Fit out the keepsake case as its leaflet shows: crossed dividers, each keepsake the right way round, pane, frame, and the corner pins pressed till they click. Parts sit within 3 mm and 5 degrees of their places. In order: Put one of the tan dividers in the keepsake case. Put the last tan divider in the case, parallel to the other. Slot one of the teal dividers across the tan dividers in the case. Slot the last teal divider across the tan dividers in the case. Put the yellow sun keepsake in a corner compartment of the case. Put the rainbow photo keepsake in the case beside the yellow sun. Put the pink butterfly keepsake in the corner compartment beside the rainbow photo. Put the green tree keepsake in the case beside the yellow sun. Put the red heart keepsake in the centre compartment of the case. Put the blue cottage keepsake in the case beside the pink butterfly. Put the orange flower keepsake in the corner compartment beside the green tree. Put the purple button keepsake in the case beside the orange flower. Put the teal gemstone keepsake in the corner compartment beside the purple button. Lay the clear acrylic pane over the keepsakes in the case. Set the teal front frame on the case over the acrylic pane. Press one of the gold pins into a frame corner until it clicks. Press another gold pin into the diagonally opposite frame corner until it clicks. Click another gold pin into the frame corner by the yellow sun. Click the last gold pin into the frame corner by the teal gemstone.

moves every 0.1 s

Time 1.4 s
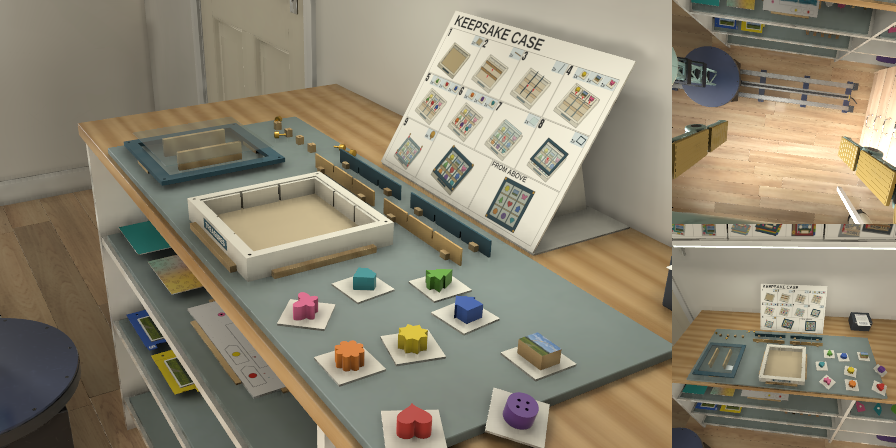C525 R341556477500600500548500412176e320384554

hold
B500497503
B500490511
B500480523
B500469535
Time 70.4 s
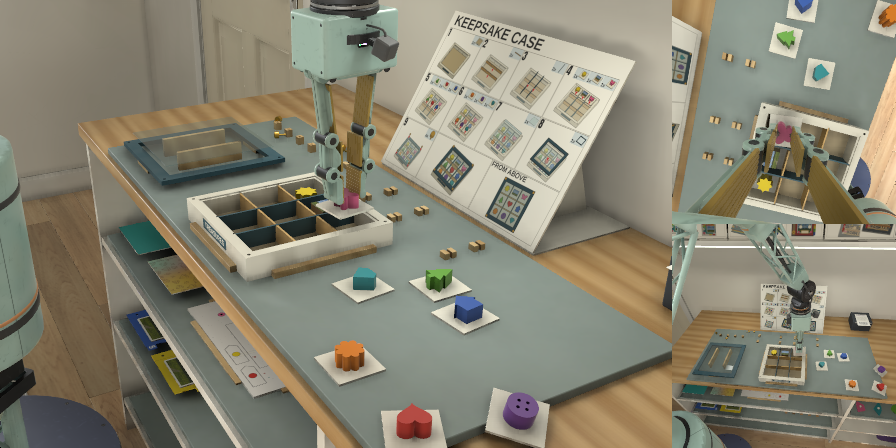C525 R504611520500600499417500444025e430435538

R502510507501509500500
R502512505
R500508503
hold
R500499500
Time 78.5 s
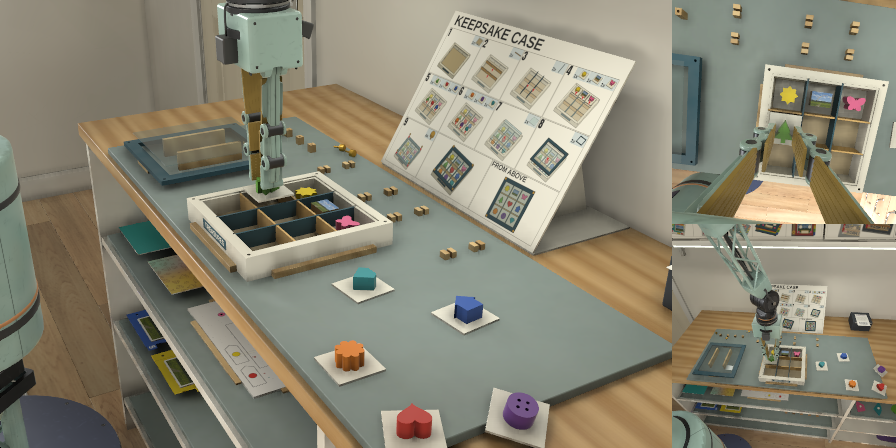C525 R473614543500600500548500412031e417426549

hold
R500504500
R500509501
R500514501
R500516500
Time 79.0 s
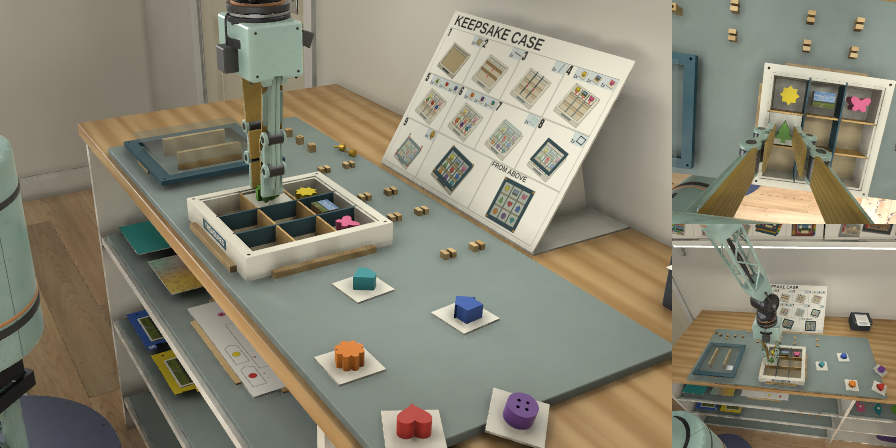C525 R473618543500600500548500412031e420428549

R500516500
R500513500
R500507500
R500503500499500500510
R500501500499500500504
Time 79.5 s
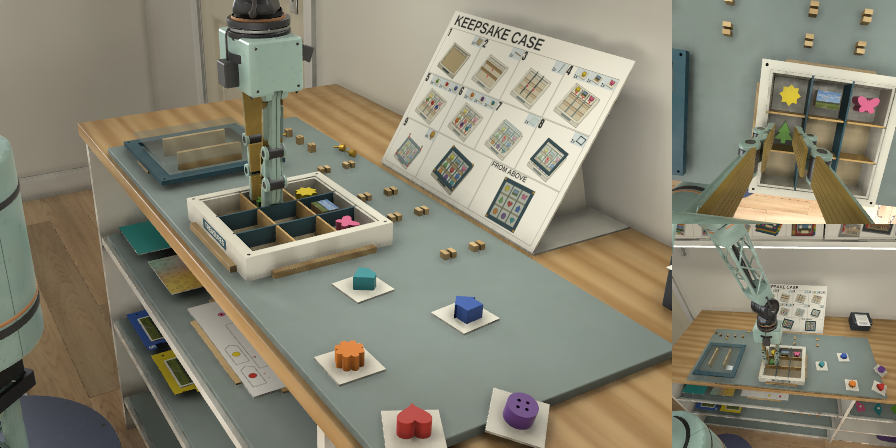C525 R473623543500600500548500412033e425431549

R501499500
R501491500500500499500
R501481499
R500473497
R503474493
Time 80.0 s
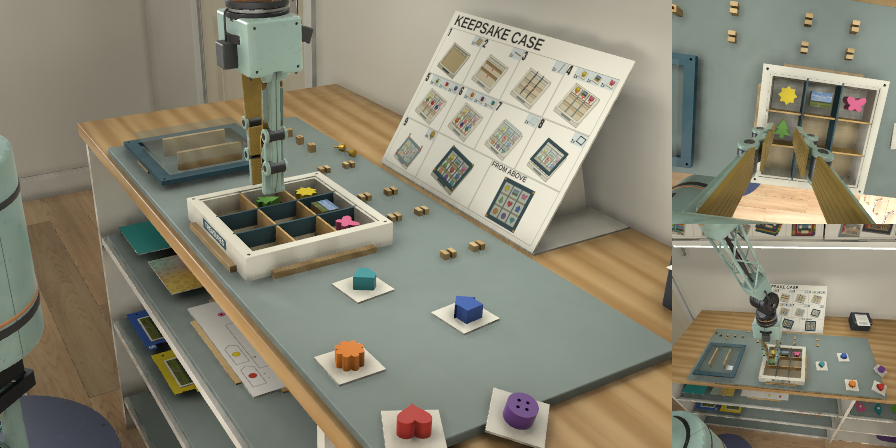C525 R474614542501600500548499412035e418427549

R506482482500502501500
R511491470500504501512
R516498457500505501500
R517500450500505500500
R519501447500505500500
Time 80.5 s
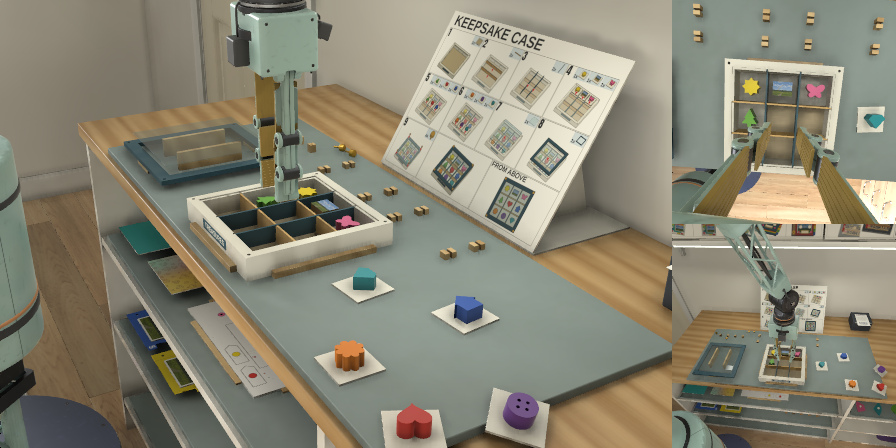C525 R481611523500600501542501409047e417427540

R519501447499506500500
R520502447498506500500
R519502446498506499500
R519502446498506499500
R519501446498505499500
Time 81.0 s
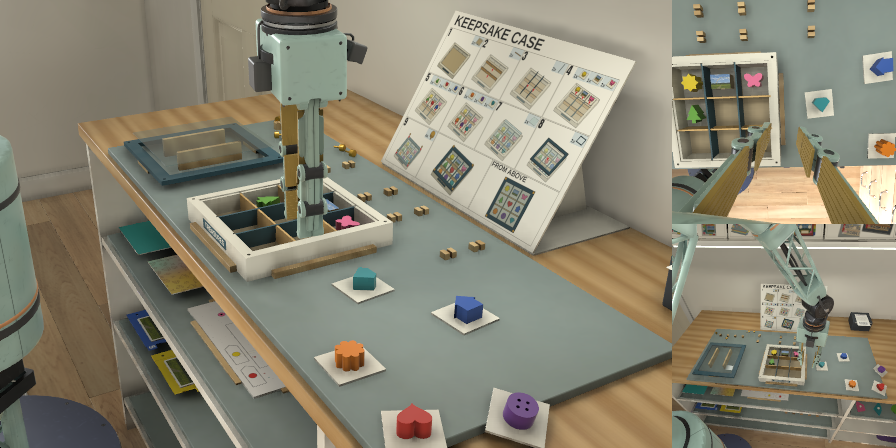C525 R491611495500600502532502405047e423434524

R520501447497505499500
R519502447497506500500
R519502447498506500500
R520502446498506499500
R520502446498506499500
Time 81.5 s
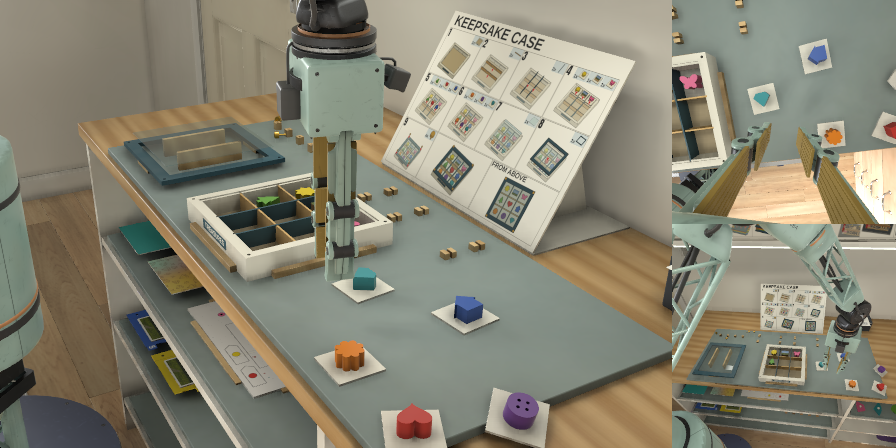C525 R501612467499600502522502403047e428443508

R519502447498505499500
R519502446497505499500
R519502447497506499500
R520502447498506499500
R519502446498506499500
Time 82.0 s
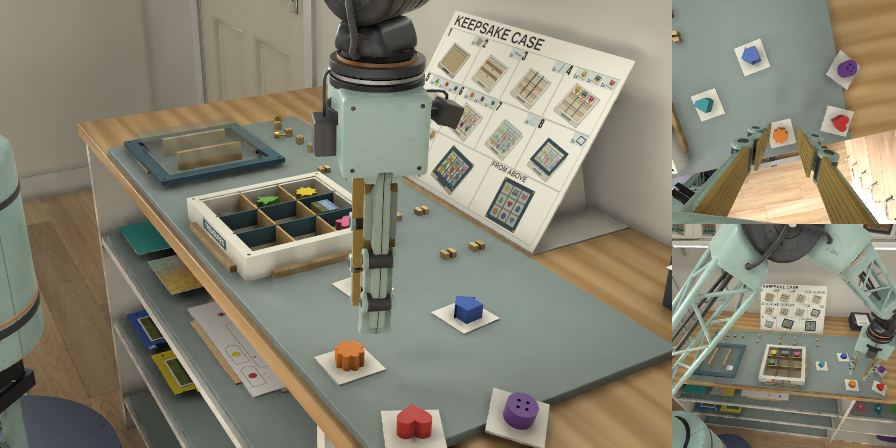C525 R510612442499600502513502401047e434455493

R519502447498505499500
R519503449498505499500
R517503456498505498500
R513505465498504498500
R509509478
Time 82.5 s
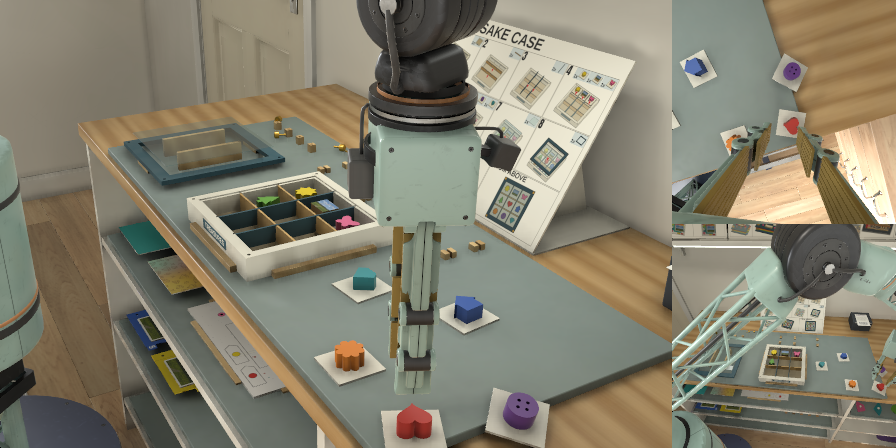C525 R519613416499600502504502400047e439469479

R505514488498501499500
R502510496
hold
hold
hold
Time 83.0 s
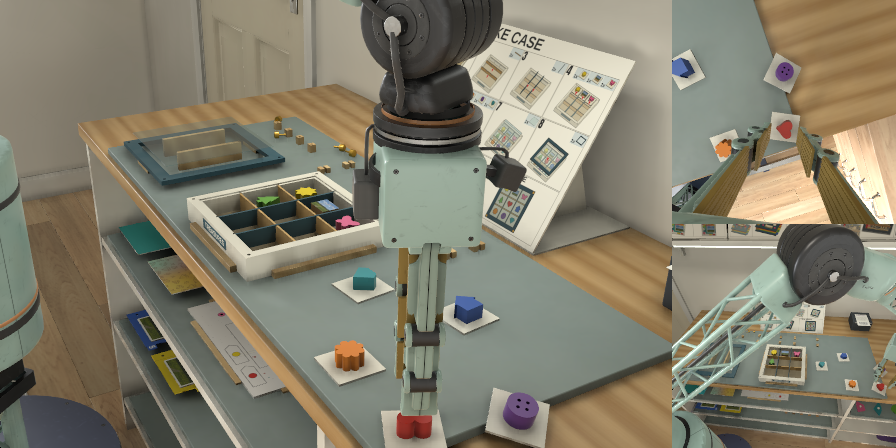C525 R520617414500600500504500400047e440472477

R499508500499500500493
R499516500
R500519500
R500515500
R500508500
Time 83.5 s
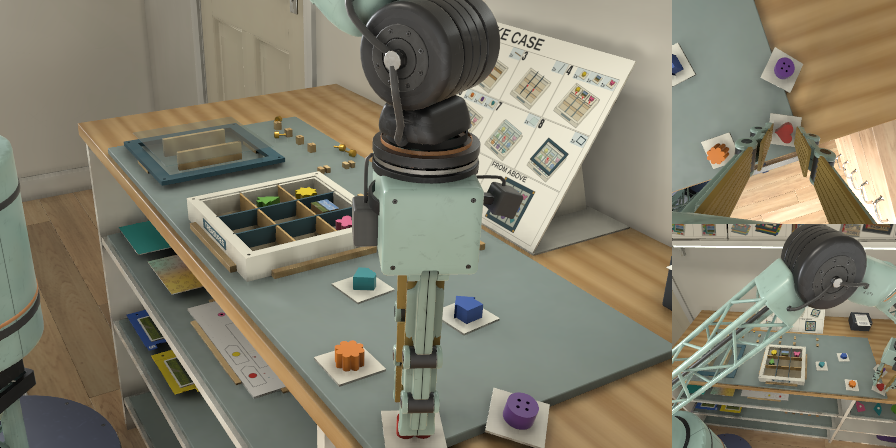C525 R520624414500600500504500400040e442475476

R500503500500500499481
hold
hold
hold
R500498500
R500486500
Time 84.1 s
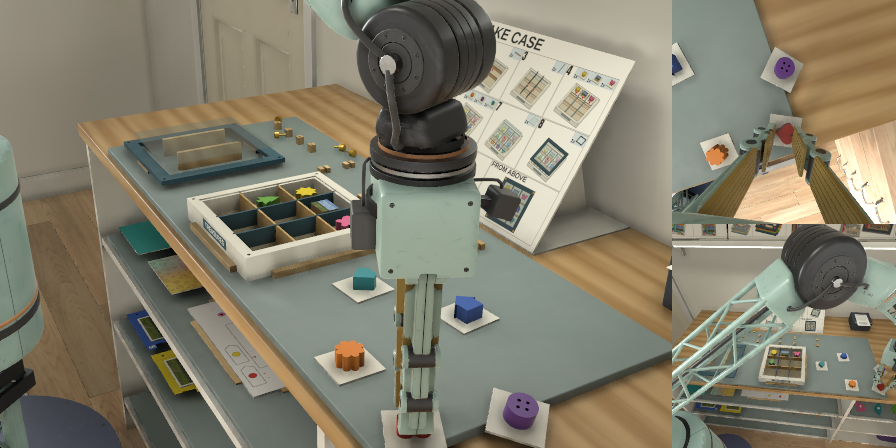C525 R520624414501600500504500400030e442474476

R499473501
R498466505
R496470510500499501500
R493481520500491501500
R491490530500482501500
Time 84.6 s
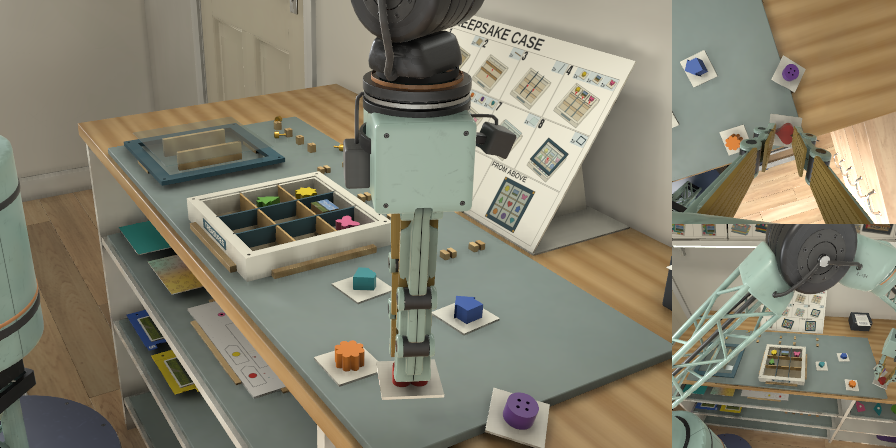C525 R518610419501600499509499400030e437465482

R487498541500476501500
R484499549501474501500
R482499552501473501500
R483499552501474501500
R483500553502474502500
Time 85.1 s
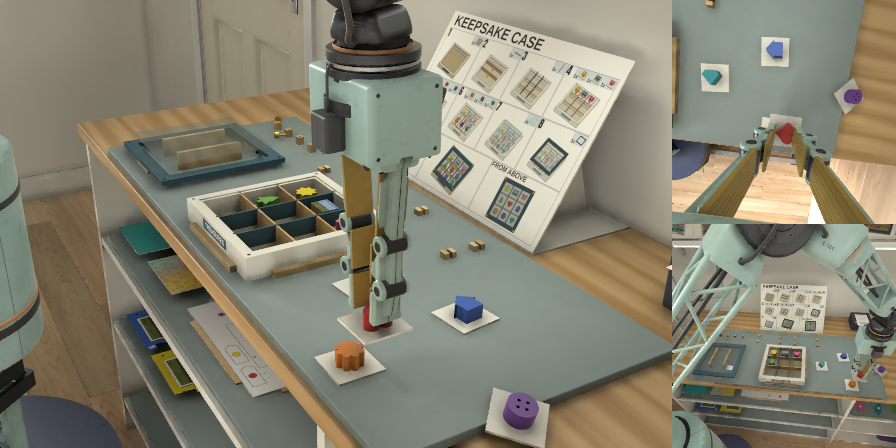C525 R510610443502600498553497415030e432451496

R482500553502473502500
R482500552502473502500
R483500552502474501500
R483500552502474501500
R483500552501473501500
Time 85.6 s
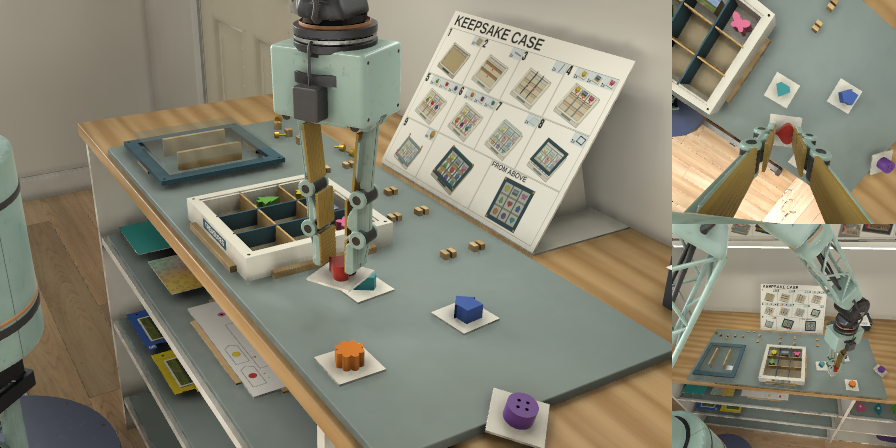C525 R501610471502600498587498450030e427441511

R483500553501473502500
R483500553502473502500
R483500552502474501500
R482500552502474501500
R483500552502474501500
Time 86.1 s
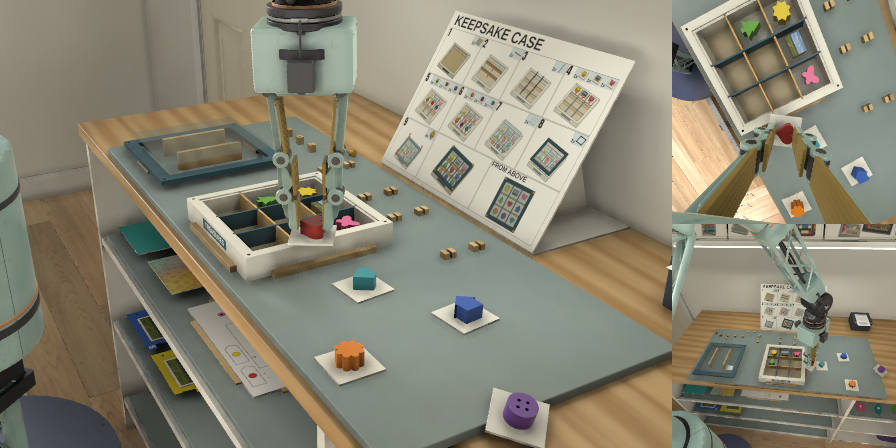C525 R491610499502600498600498497030e422433527

R483500552502473501500
R484500551502474501500
R484500549502475501500
R487502539502479502500
R491503528502484501500
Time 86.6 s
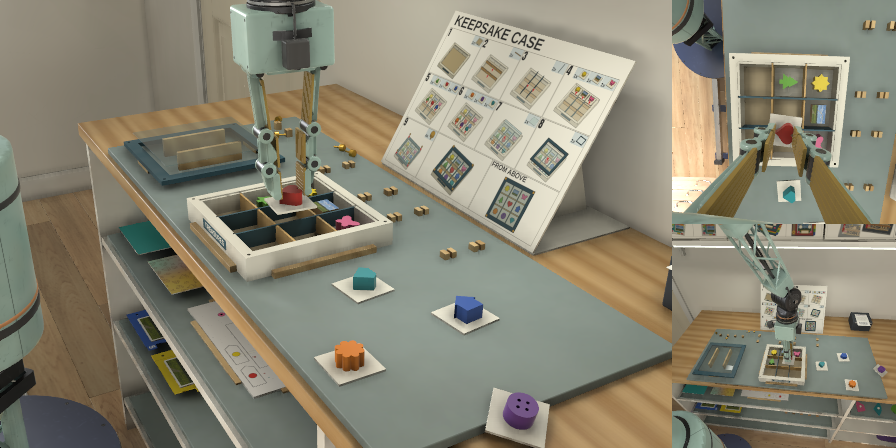C525 R483610524501600498591500542030e418428540

R496509516503491501500
R498512509
R500510503
hold
hold
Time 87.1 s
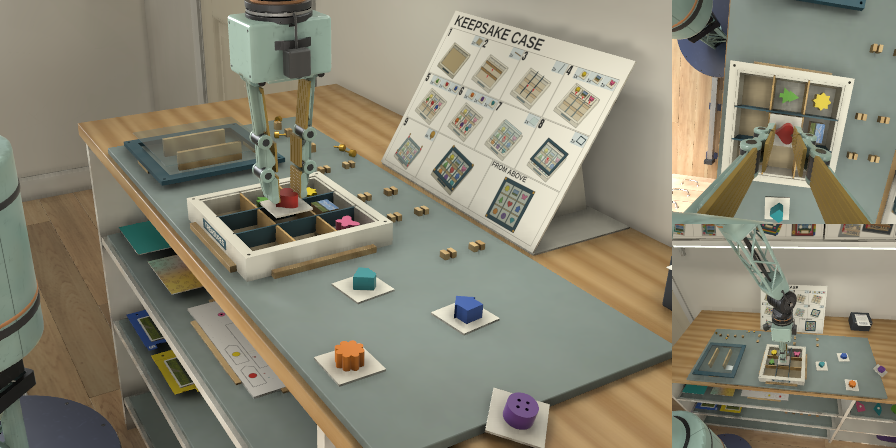C525 R482614529500600501587499549030e421429541

R500500500
hold
hold
R500505500499500500500
R500510501
R500514501
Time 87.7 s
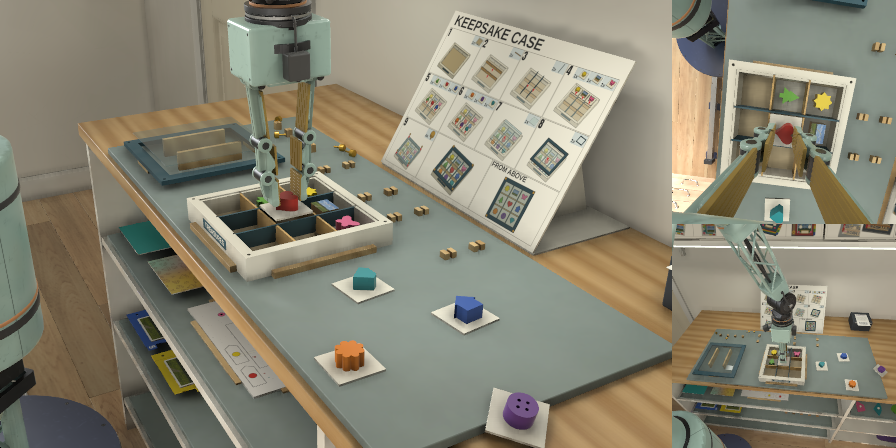C525 R482615529501600500587499549030e422430541

R499515500
R500515500
R500513500
R500508500
R500503500500500500510
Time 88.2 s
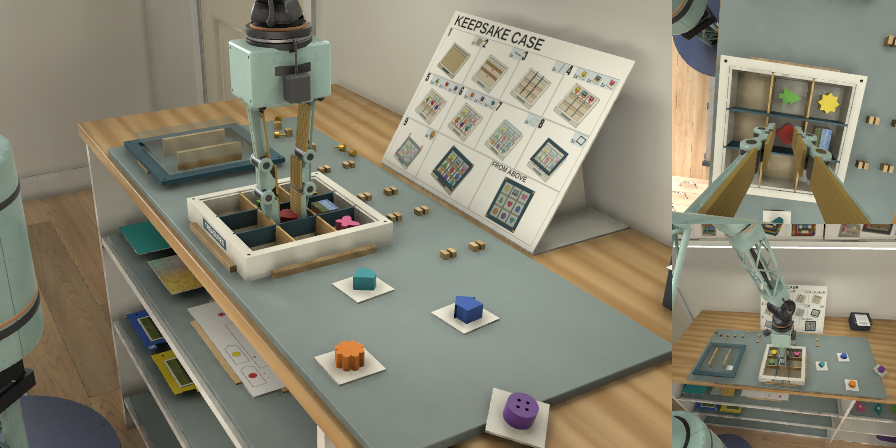C525 R481623529500600500587500549030e427434540

R500500500500500500504
R500499500
R500490500
R500481499
R501474498
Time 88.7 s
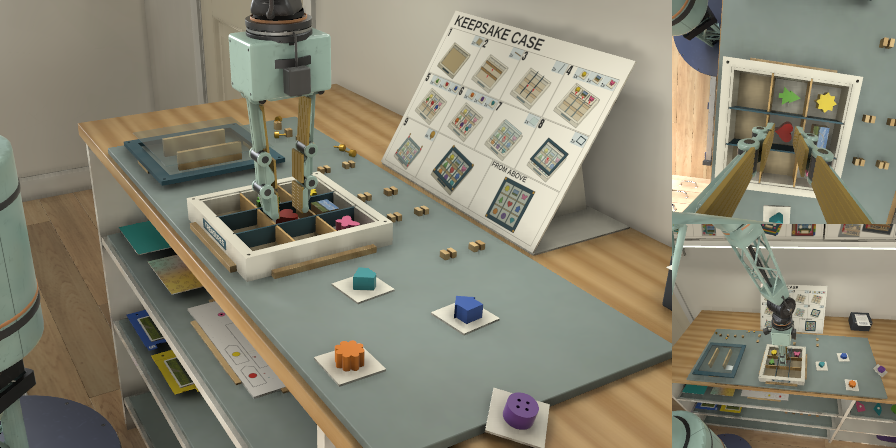C525 R481619529501600500587500549035e424432541

R504475495
R512481488500499500500
R520490479500499500514
R529497470500498501500
R535501464
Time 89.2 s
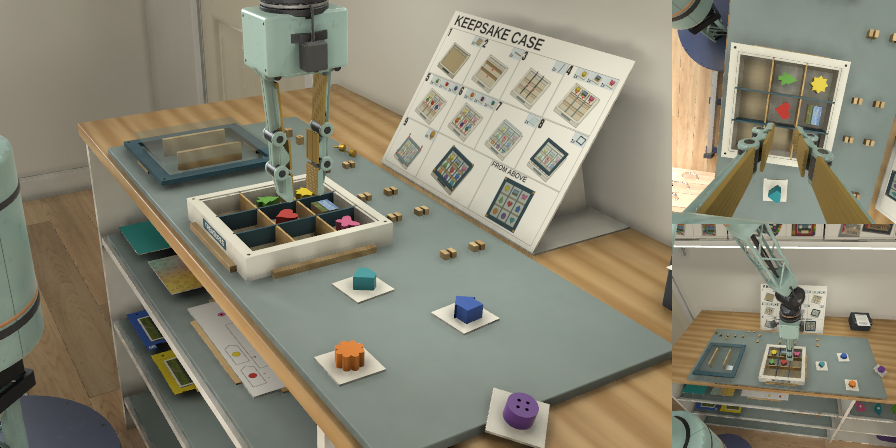C525 R489610521501600500586499550037e422430538

R538502461500498500500
R537502461
R537501460499498499500
R537502460
R538502461498498498500
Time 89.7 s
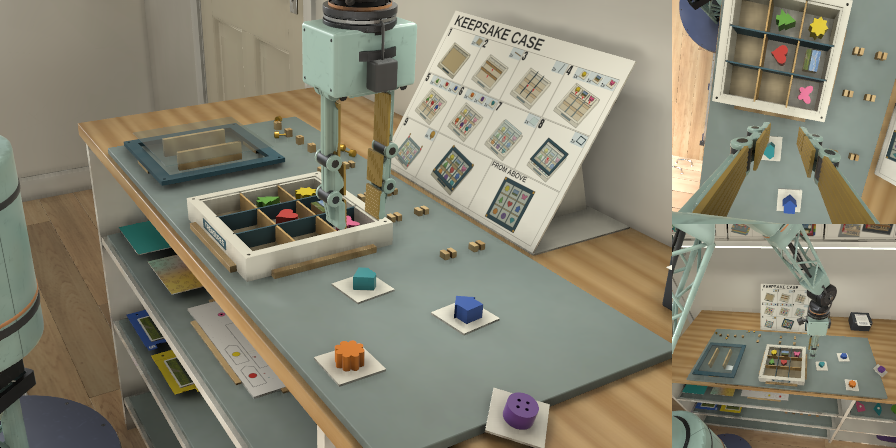C525 R509611500499600502585500553049e433441526

R538502461498498498500
R538502461498498498500
R537502460499498498500
R537502461499498498500
R536503463
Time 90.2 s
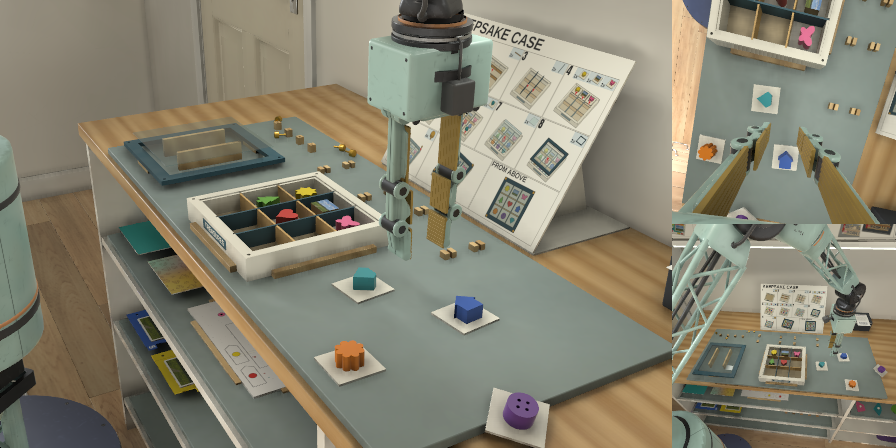C525 R529612480499600502583500556049e444454514

R531504468498498498500
R524506474
R516509483
R508513492
R503509498
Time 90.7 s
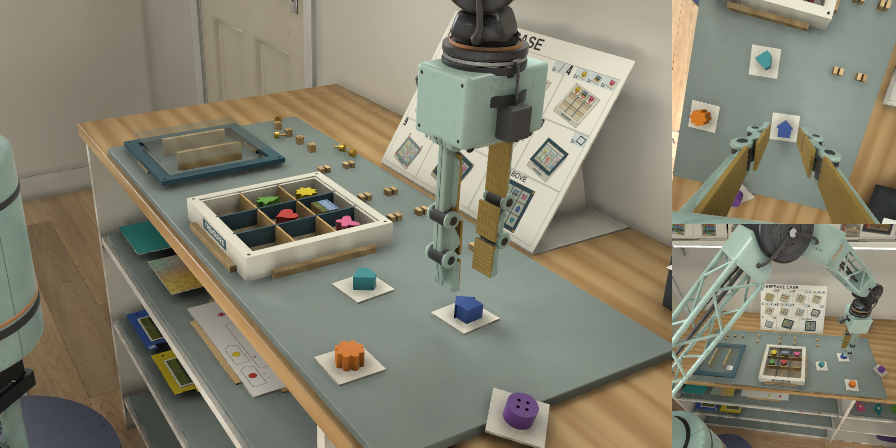C525 R540615468499600501582500558049e452464507

hold
hold
hold
hold
R500509500500500500493
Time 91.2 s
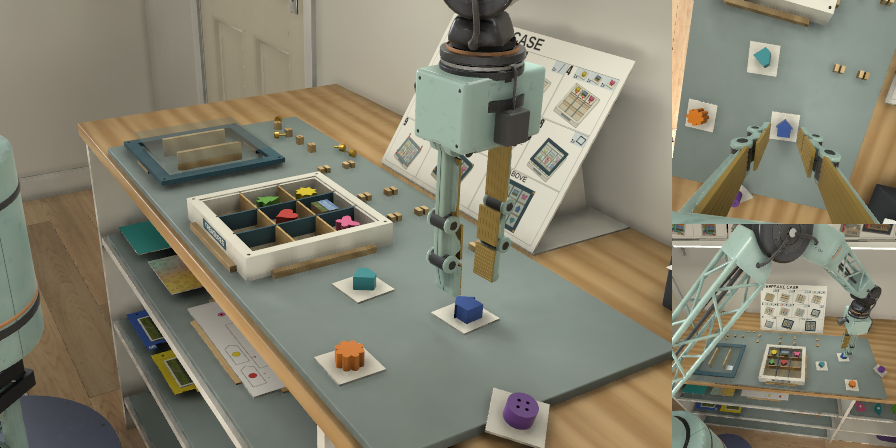C525 R540616468501600500582499558049e451463508

R501517500
R501520500
R500514500
R500507500
R500504500500499500481
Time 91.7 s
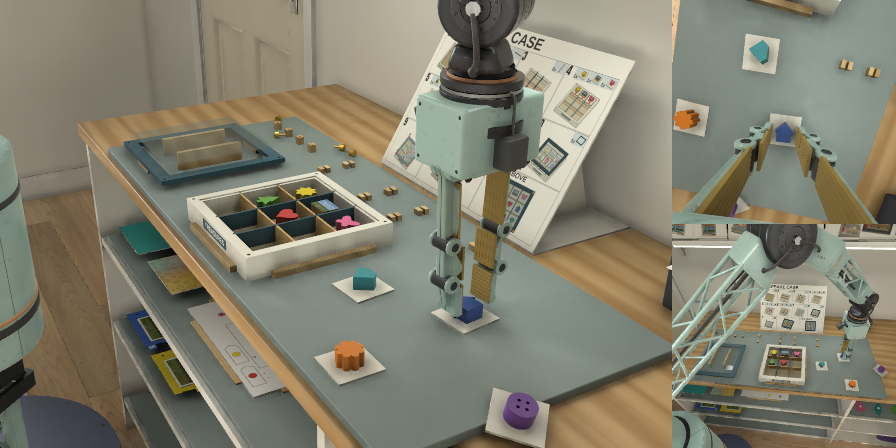C525 R540624468500600500582500558042e454467506

hold
hold
hold
R500497500
R500486500
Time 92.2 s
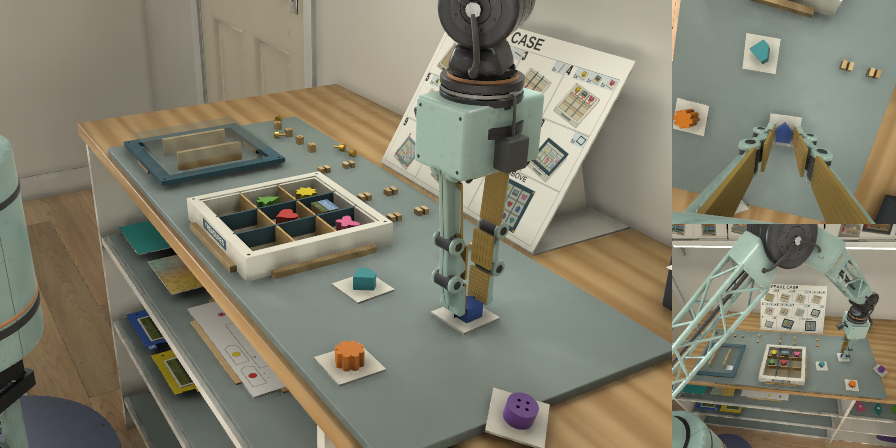C525 R540623468500600500581500558032e454467506

R499474501
R497468503
R493470506500502500500
R487480512500511501500
R482490517500522501500
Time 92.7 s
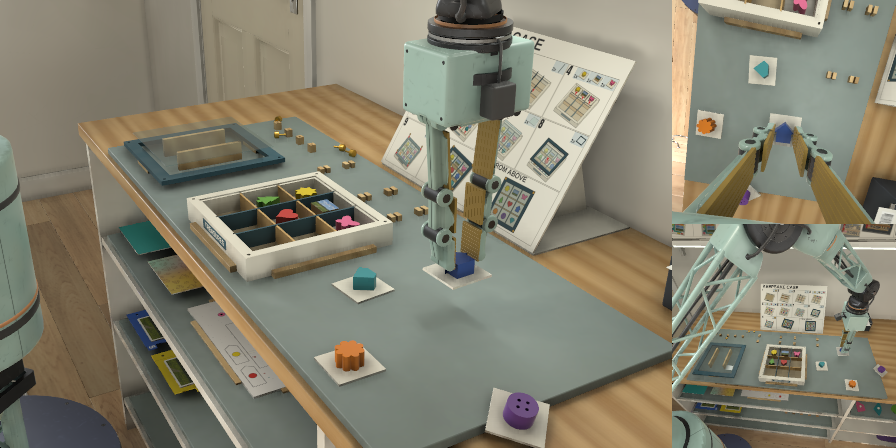C525 R536610472501600500587499549032e447458510

R473498526501530501500
R465499533501534501500
R461499537501536501500
R460500537501537502500
R461500536501537502500
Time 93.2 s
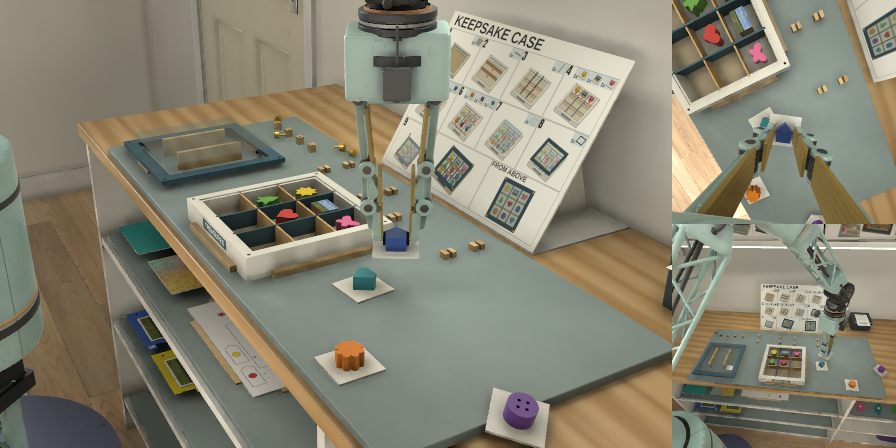C525 R517610489502600499599498486032e437445520

R461500536502537502500
R461500536502537502500
R461500536502537502500
R462500536502536502500
R464500534501534502500
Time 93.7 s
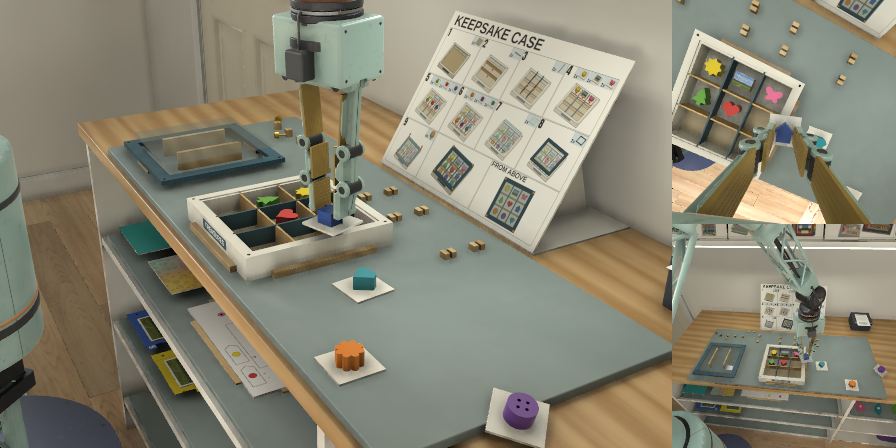C525 R497610508502600499568498427032e426434530

R473502526501528502500
R482504517502520502500
R490509509502510502500
R495511505
R498509502
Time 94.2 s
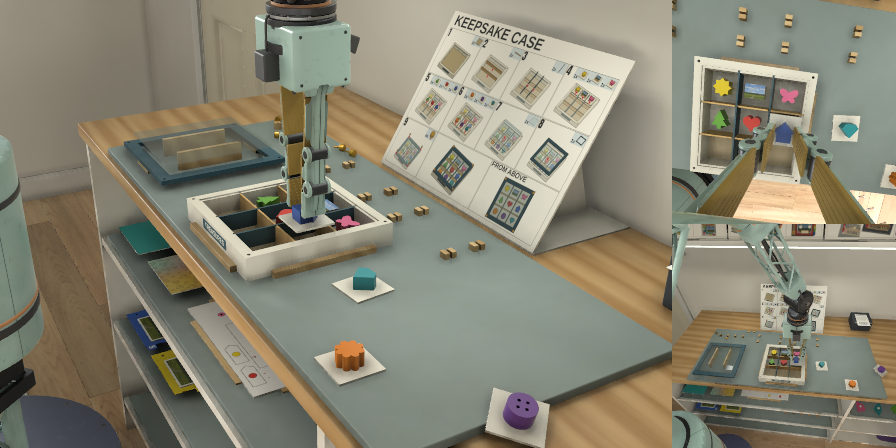C525 R490614515500600500549500413032e424432534

hold
hold
hold
hold
R501505500
R501510501
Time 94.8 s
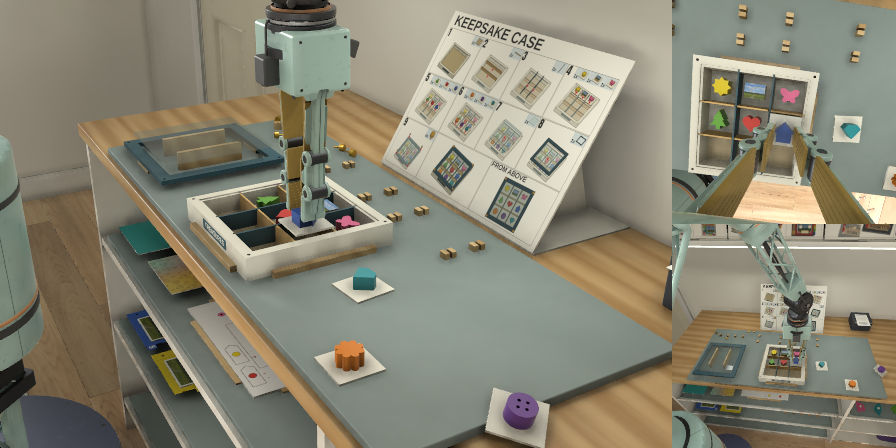C525 R490615515500600500549500413032e425433534

R501514501
R500515500
R500515500
R500513500
R500508500
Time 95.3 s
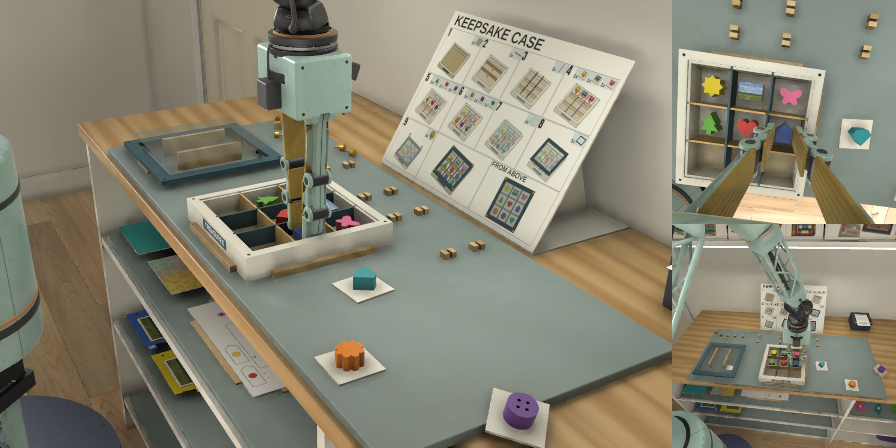C525 R490622515500600500549500413033e430437532

R500502500500500499510
R500501500500500500503
R500499500
R500491500
R500481499
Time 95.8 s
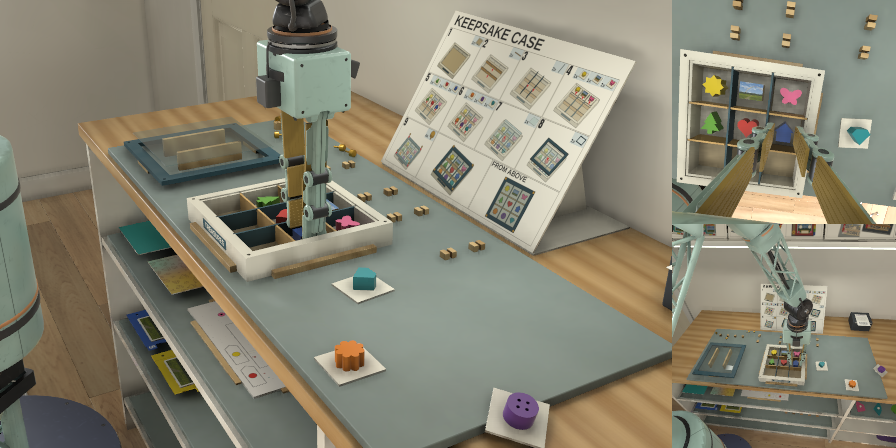C525 R490620515500600500549500413036e430437532

R501474498
R501474494
R503482483
R506491471500500500514
R509498458
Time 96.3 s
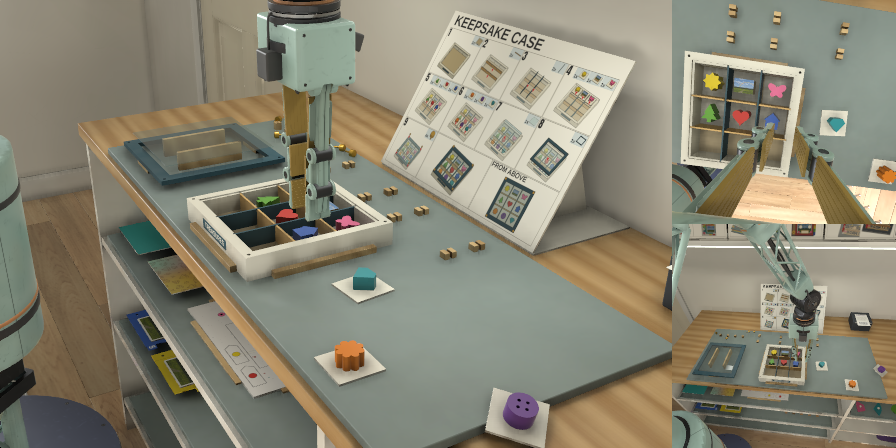C525 R492611506501600500549500413036e423432531

R510500451
R511502446
R511503446
R510502446
R511502446
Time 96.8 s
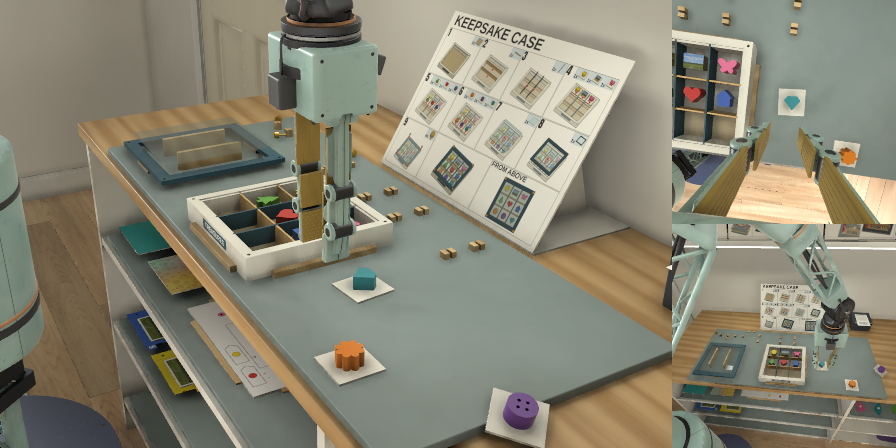C525 R497611478500600502549501413050e426439515

R511502446
R511503446
R510502447
R510502448
R509504455
